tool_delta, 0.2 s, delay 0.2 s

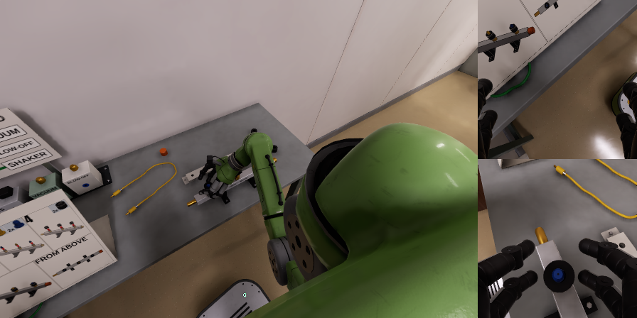R -118 622 367, -69 71 -13, -18 0 98, 44, tips 18 -30 147, 18 30 147, -18 30 146, -18 -30 147. L -534 637 -84, -3 79 61, 97 18 -19, 126, tips 18 74 147, 18 -74 147, -18 -74 147, -18 74 147. Base. Head -37 52. Camera 745, 0 79 62, 100 0 0

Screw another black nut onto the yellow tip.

R516503480497501501501t500500500i500500500m500500501r500500500 L500500500 B500500500
